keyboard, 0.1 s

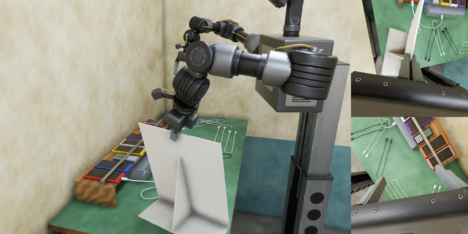R 46 309 1634, -22 93 -30, -80 0 60, 110. L -3 346 824, -20 87 45, 55 -28 79, 3. Base. Camera 732, 0 33 94, 100 0 0

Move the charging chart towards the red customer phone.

L> a21 s2 q4 x3
